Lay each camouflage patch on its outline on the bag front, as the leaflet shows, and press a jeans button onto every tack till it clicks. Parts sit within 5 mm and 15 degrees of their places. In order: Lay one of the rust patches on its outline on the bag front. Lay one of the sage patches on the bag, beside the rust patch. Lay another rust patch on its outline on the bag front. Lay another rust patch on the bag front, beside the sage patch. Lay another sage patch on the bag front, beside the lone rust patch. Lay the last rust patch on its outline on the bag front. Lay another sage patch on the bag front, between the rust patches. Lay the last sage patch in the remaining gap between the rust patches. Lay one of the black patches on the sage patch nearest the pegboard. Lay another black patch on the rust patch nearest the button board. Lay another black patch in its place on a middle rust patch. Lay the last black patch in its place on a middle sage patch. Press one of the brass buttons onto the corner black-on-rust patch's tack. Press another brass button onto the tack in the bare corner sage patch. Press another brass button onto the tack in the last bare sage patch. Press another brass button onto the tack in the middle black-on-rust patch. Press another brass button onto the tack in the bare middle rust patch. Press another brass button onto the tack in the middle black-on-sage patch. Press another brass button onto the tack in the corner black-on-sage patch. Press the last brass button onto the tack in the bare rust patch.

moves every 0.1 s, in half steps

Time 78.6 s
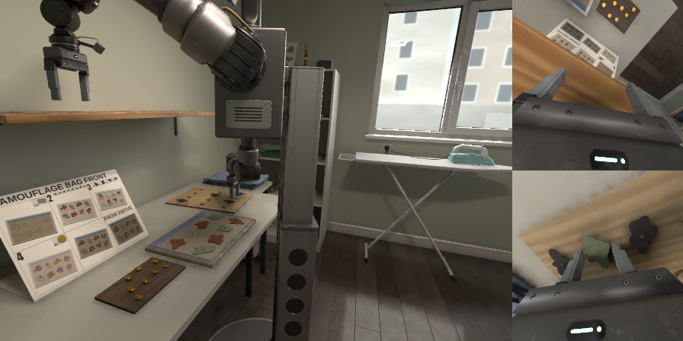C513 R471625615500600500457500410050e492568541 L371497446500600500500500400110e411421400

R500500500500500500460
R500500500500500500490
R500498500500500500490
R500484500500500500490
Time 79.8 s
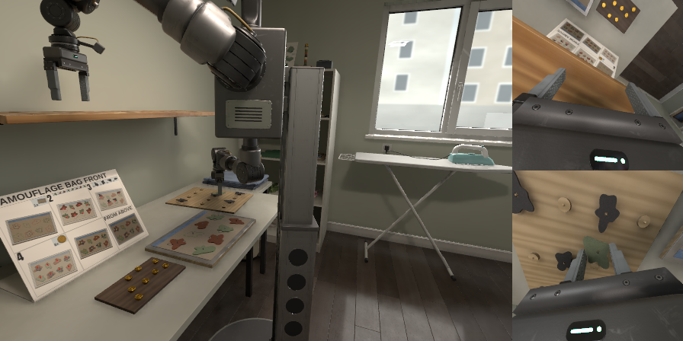C513 R450616600501600500520500402042e495568538 L371497446500600500500500400110e411421400

R403500424499414502500
R406500423499414502500
R409500419499414502500
R412500416498414501500
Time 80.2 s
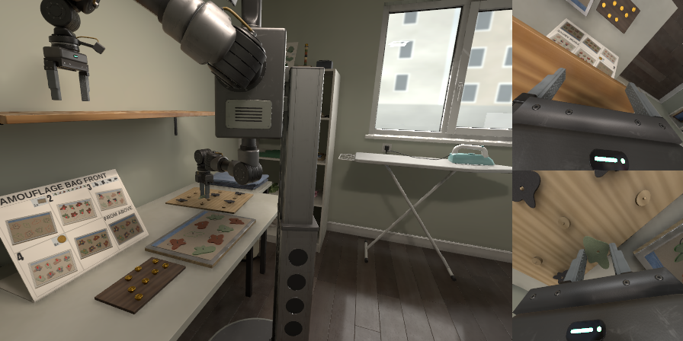C513 R432616585500600501570500429042e492568536 L371497446500600500500500400110e411421400

R416500411498414501500
R421500406500414500500
R430500403500416500500
R438500399498414501500
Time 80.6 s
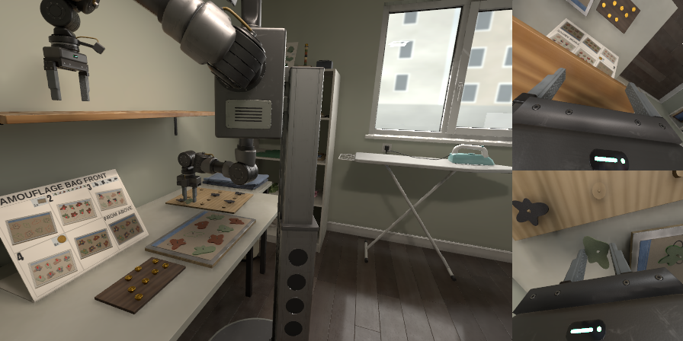C513 R417616567501600501598499479042e488568535 L371497446500600500500500400110e411421400

R445500395498414501500
R458500388498414501500e490500485
R471500383500414500500e499500483
R490500383498416499500e507500475
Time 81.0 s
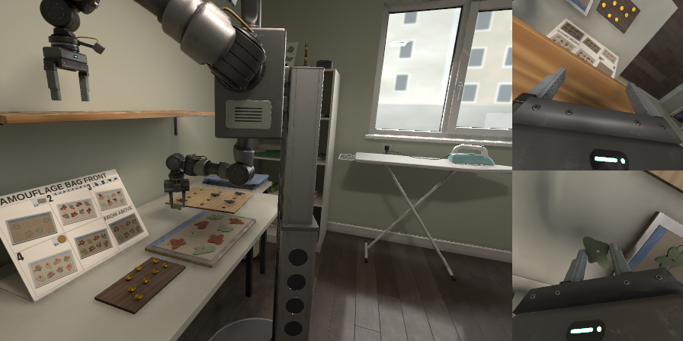C513 R410616545500600501593499536042e485568532 L370497446500600500500500400110e411421400

R509500384498416499500e515498469
R527500385498416499500
R541500389500416500500
R556500393498414499500
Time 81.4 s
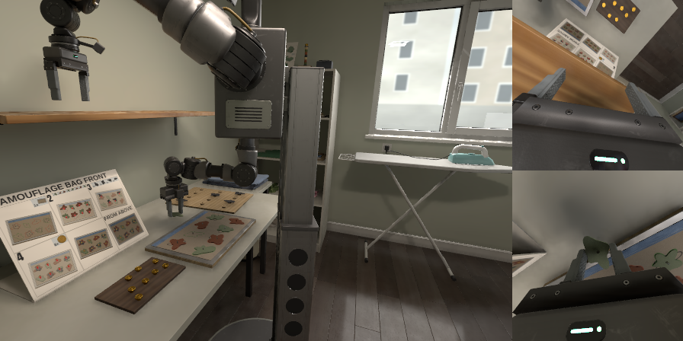C513 R416616523500600501559499581042e490568527 L371497446500600500500500400110e411421400

R566500403498416499500
R576502410498420499500
R580504417498428499500
R579508429498454499500
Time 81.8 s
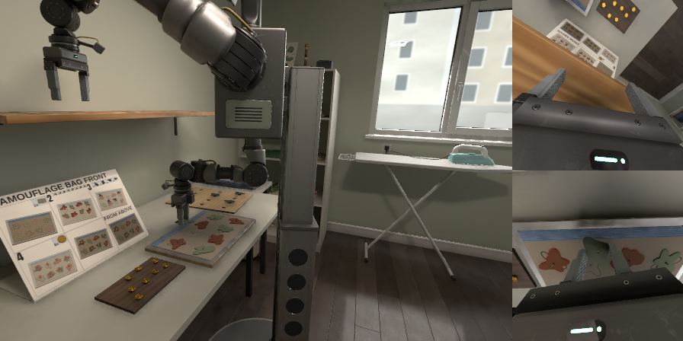C513 R430616506500600500511500599042e500567524 L371497446500600500500500400110e411421400

R571510443
R553510461
R533508474
R516506488
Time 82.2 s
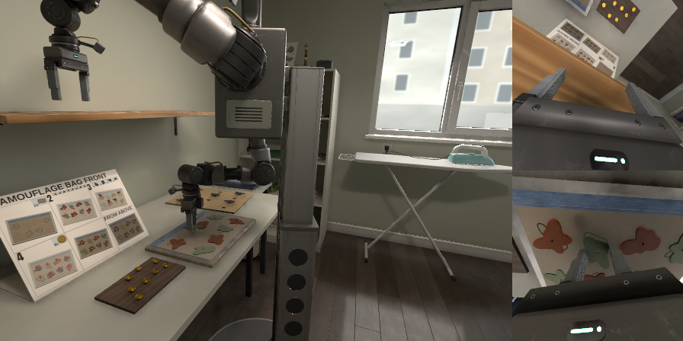C513 R439618498500600500507500600042e507566528 L371497446500600500500500400110e411421400

hold
R502500501
hold
hold
hold
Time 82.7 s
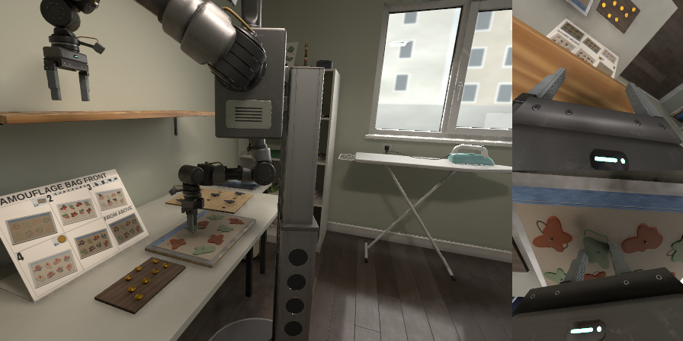C513 R440618498500600500507500600042e507566528 L371497446500600500500500400110e411421400

hold
R498510499
R498518499
R499522502
R499520502500502500500
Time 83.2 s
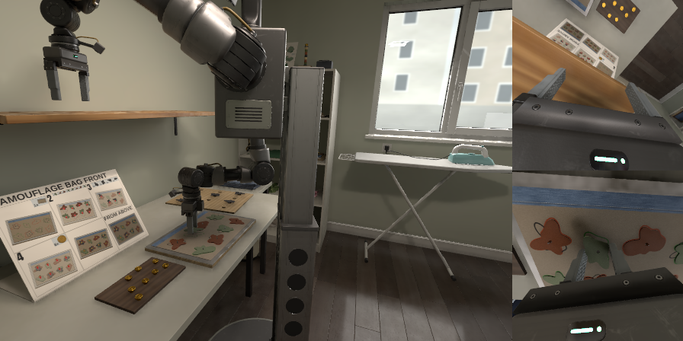C513 R440621498500600500508500600042e506567531 L371497446500600500500500400110e411421400

R500520500
R500518500500500500510
R500512500500500500508
R500506500
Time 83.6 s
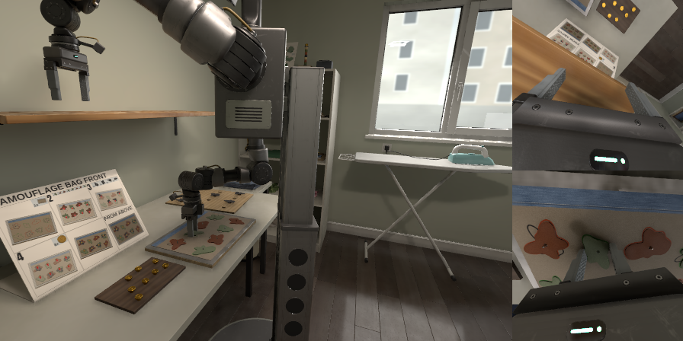C513 R440624498500600500508500600050e504567534 L371497446500600500500500400110e411421400

R500502500500500500500
R502498501
R500484500
R498470501500502500500
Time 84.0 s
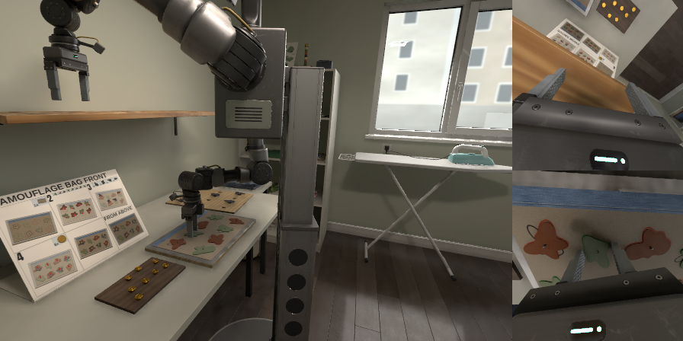C513 R440623498500600500508500600050e504567533 L371497446500600500500500400110e411421400

R487460509500510500500
R473460521500524500500
R459472534500548500500
R448486543500568500500
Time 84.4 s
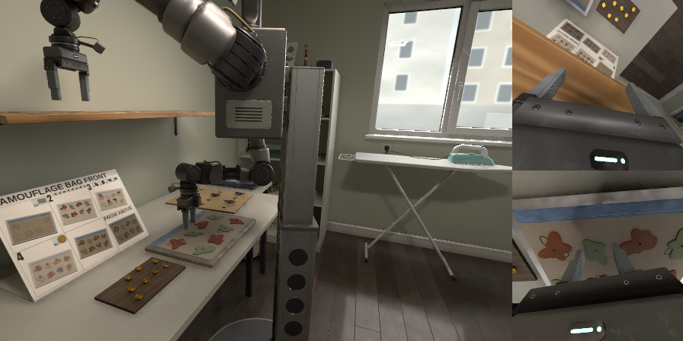C513 R435616502500600500524500597050e505566526 L371497446500600500500500400110e411421400

R439496553500580500500
R433500558502584501500
R433500560502586501500
R432500561502586501500
